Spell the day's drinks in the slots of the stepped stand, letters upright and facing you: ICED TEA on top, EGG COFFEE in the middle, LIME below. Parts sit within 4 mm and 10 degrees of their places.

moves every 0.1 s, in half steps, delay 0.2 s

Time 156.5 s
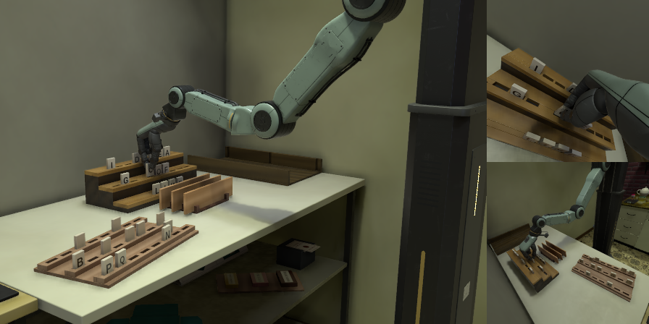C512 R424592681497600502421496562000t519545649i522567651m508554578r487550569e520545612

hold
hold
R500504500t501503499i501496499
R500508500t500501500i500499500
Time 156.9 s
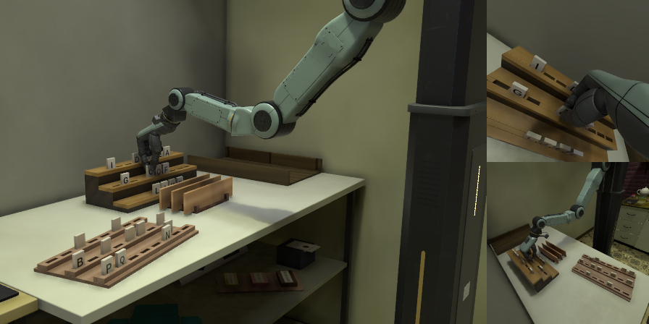C512 R424593681497600502421496562000t519545649i522567651m508554578r487550569e521545612

R500508500t500499500i500501500
R500504500t500499500
R500502500t500499500i500501500
Rt500499500i500501500
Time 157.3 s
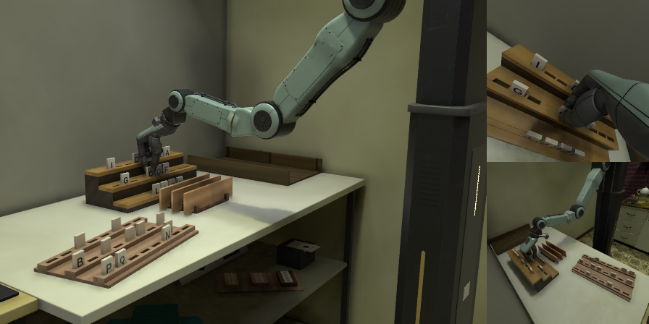C512 R424594681497600502421496562000t519543649i522568651m508554578r487550569e521545612

R500486500t500495500i499506500m500500501r500500501
R502470499t501494499i499507499m500498504r500499505
R505464488i499505499m500499504r500499507
R508470474t501498500r500499507
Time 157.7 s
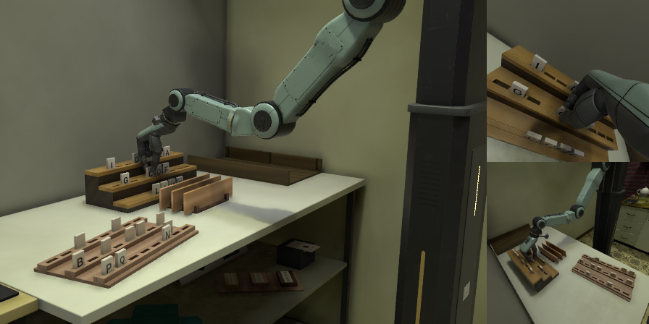C512 R424593681497600502421496562003t519541649i521571651m508554579r487550569e521545612

R515478447500498500500m500498505r500499506
R522484424m500498505
R528492407500496500500
R529496399m500500503
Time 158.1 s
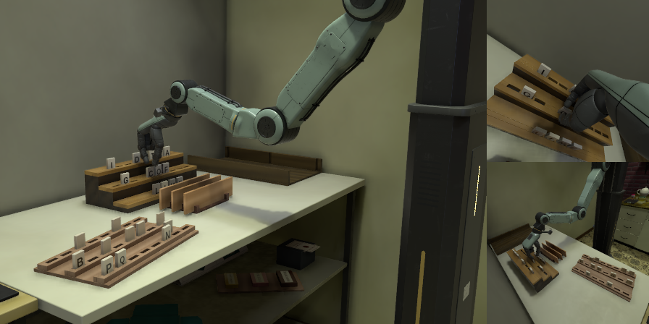C512 R427587673496600503421495561007t520537649i521575650m508551584r487548578e523548609

R529502397499496498500m500501502
R530504398499496498500
R530508398499496498500m500501501
R529508397499496498500m500501501
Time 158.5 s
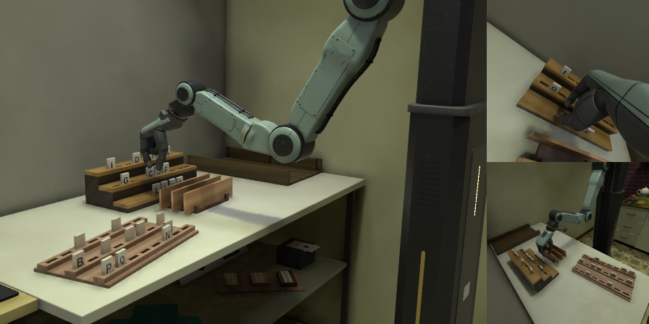C512 R434586651496600503419495559007t520537649i521575650m508551588r487548579e532558596

R529510397497496499500m500501501
R530512398497496499500
R530514398499496498500
R529514397499496498500
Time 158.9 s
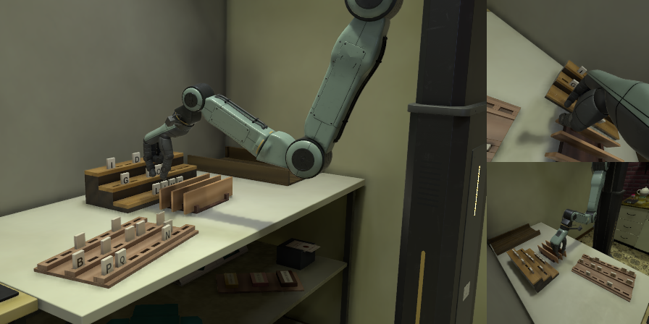C512 R440587629496600503418495557007t520537649i521575650m508552589r487548579e542565584

R528516398499496498500
R529518399500496500500
R530520401498496501500
R530522401497496499500
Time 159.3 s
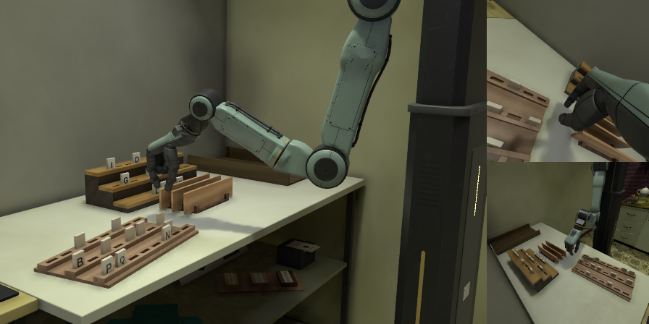C512 R447590606496600503416495555007t520537649i521575650m508552589r487548579e553568576

R528526409499496498500
R523530421
R515528447497498499500
R509524469
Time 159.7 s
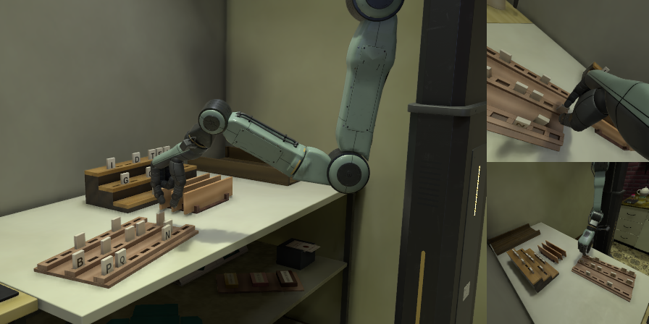C512 R453596585496600504415494552007t520537649i521575650m508552589r487548579e563570571

R503514486
hold
hold
hold
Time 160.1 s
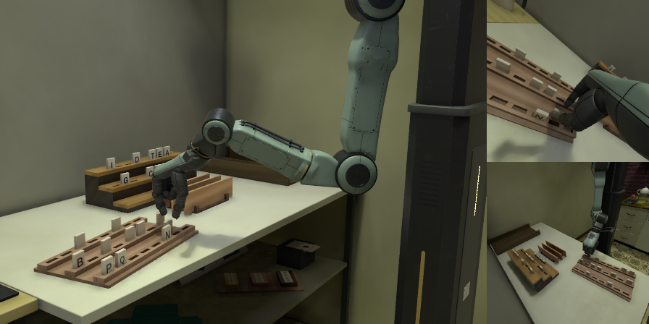C512 R455600579496600503415495552007t520537649i521575650m508552589r487548579e567570570

R496510498500498500500
R494522494t500502500i500499500
R496526493t500506500i501496500
R498524497
R499518498t500505500i501495500
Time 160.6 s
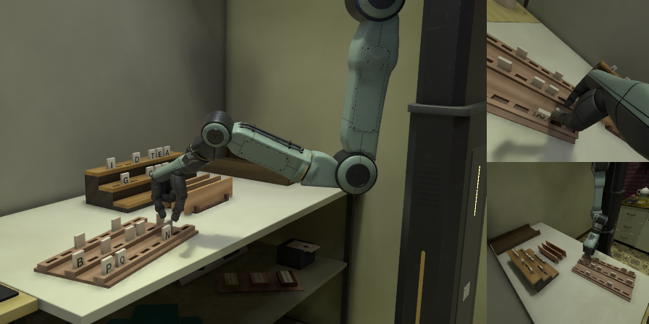C512 R454602578496600502414495551007t520538649i521575650m508552589r487548579e567570570

R500512500t500505500i500496500
Rt500505500i500496500
R500502500t499505500i500495500
Rt500503499i501497499
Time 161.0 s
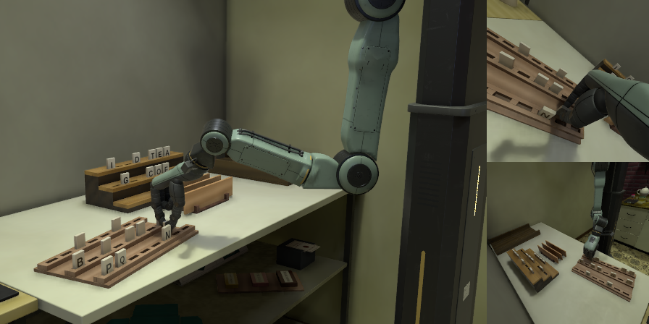C512 R454606578496600502414495551000t520544649i522570650m508552589r487548579e568571570

R500498500t500506497i501493497m500500496r500500497
R500486500t501506497i501494497r500500496
R498474501501498502500t501508498i501492498m500500496
R496460505501494502500m500500496r500500497
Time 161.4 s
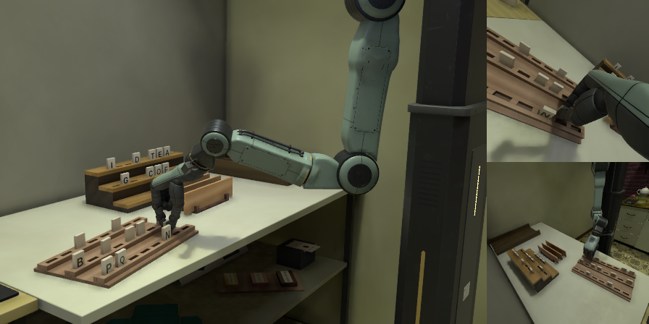C512 R454606578496600502414495551000t519545649i522569650m508552589r487548579e568571570

R491452512500490500500t501508498m500500496r500500497
R483458522499480498500
R477468528499470498500m500500496r500501497
R475478533500466500500
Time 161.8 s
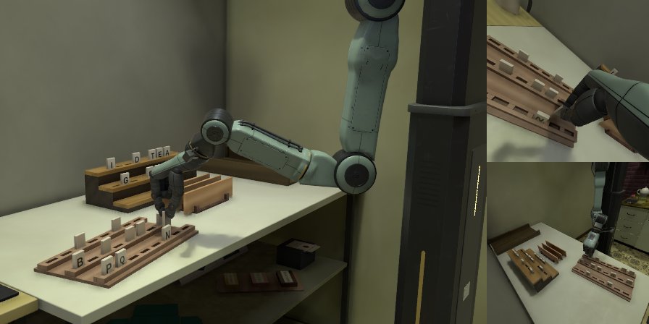C512 R453598579495600503412494547000t519546649i522568650m508553583r487548574e566570570

R474484534501464502500
R474490534501462502500m500501498r500501498
R473494532500462500500
R474498534500462500500
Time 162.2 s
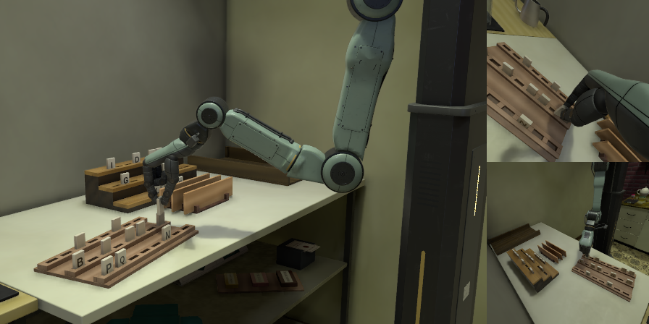C512 R448593586495600501403495524000t519546649i522568650m508553579r487549571e560570572

R474500534500462500500
R474500534498462501500
R474502531498462501500
R474504531500462500500
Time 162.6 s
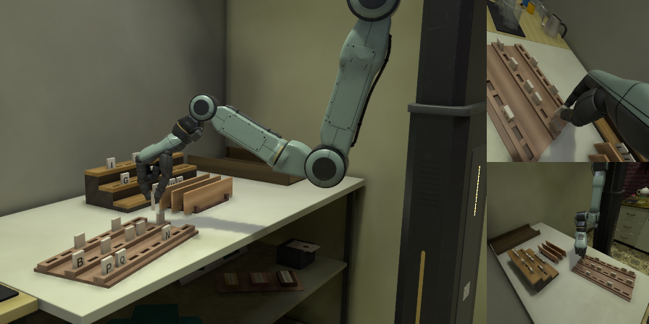C512 R442592593495600500400495495000t519546649i522568650m508554578r487550570e551568577

R473506532500462500500
R474508534500462500500
R475508533500464500500
R475508533500464500500
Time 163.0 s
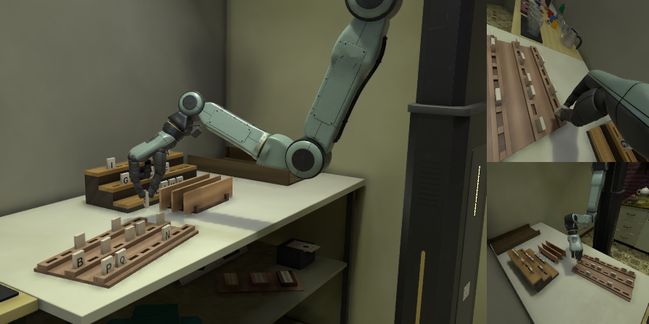C512 R436593600495600498406495466000t519546649i522568650m508554578r487550570e540564585

R473510532500462500500
R473514532501462502500
R474516534501462502500
R474518531500464500500
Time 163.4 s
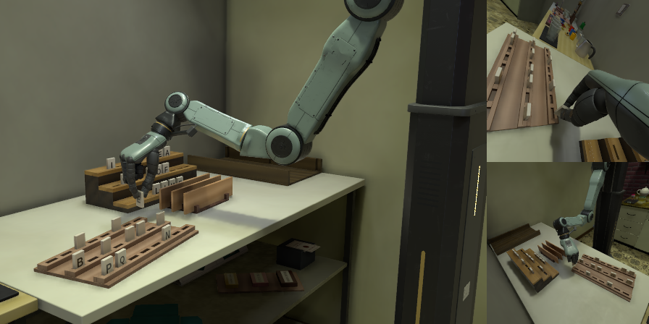C512 R430595607496600496420495440000t519546649i522568650m508554578r487550570e528557594

R475518529500468500500
R480522526500472500500
R483522522500478500500
R484524521500482500500
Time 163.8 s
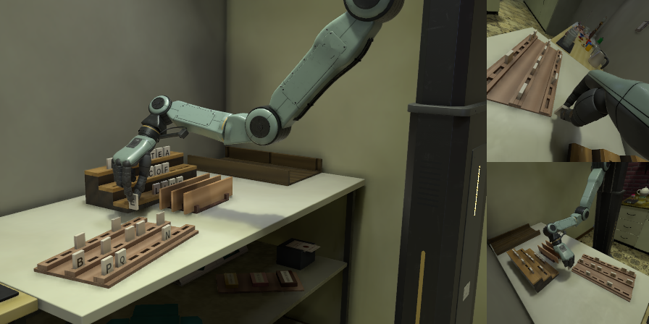C512 R424600614497600495440495421000t519546649i522568650m508554578r487550570e515546603

R489526513501486502500
R495524508
R499514503
R500504500
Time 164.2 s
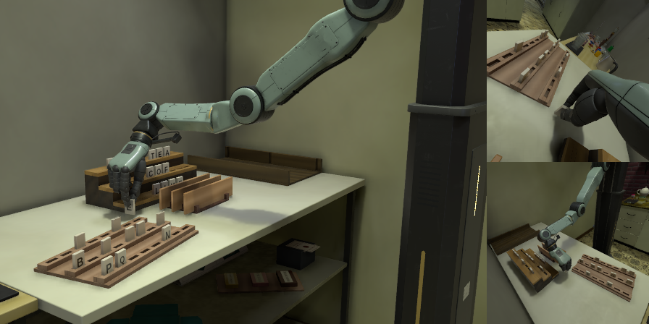C512 R421605619497600495452494412000t519546649i522568650m508554578r487550570e506534609

hold
hold
R501504502
R502510503497500499500t502506498i501494498r500501500
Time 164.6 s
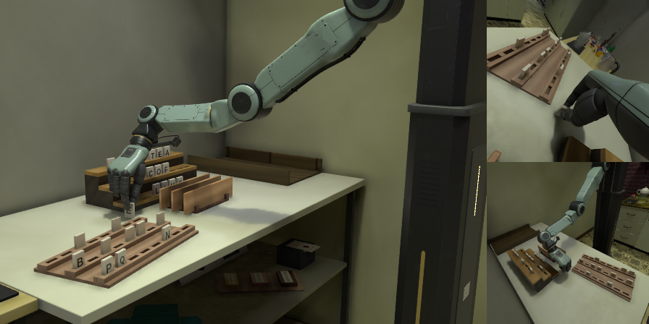C512 R421607619497600495452494412000t519546649i522568650m508554578r487550570e505533610

R502508503t500502500i500498500r500501500
R499504503t500499500i500501500r500499500
Rr500499500
R500502500t500499500i500501500
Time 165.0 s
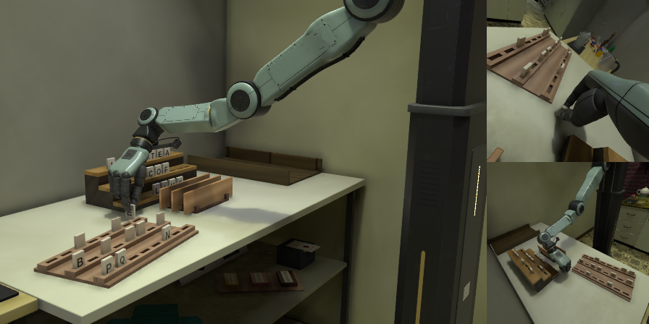C512 R421608619497600494452493412000t520545649i522568651m508554578r487551569e504532611

Ri500501500
R500498500t500497500i499503500
R500488500t500493499i499506499m500500502r500499503
R501478497r500499506
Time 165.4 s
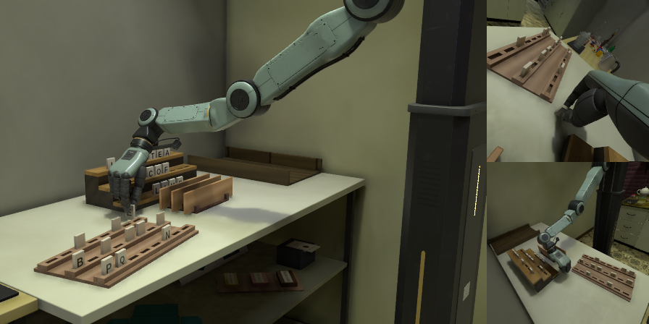C512 R421609620497600494452493412000t519544649i522570651m508554578r487550570e504531611

R505470492505500497500t500496500i500503500m500497506r500499507
R510468489513502495500m500499505r500500506
R509478492510520494500m500500503r500500504
R505492497503544498500m500500503r500500503
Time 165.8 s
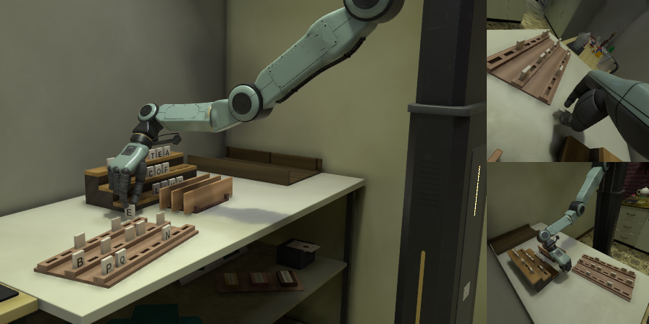C512 R421604619498600495452495412008t519538648i521575650m508553581r487549575e506534609

R502500499500560500500m500500503
R500502500500570500500
R500502500500572500500m500500503
R500502500500570500500
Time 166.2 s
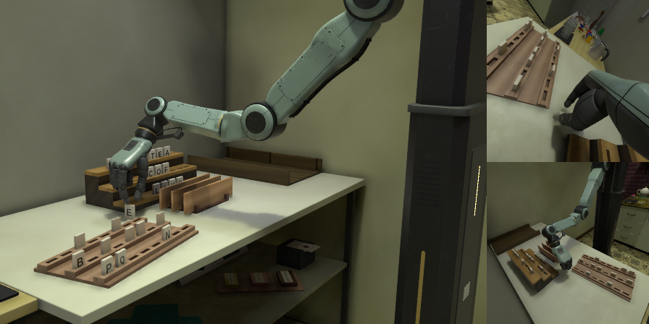C512 R423602618500600500429500430007t519537649i521575650m508552586r487548579e516546602

R500500500500570500500m500500503
R500500500501568502500
R499500498501564502500
R500500500500562500500
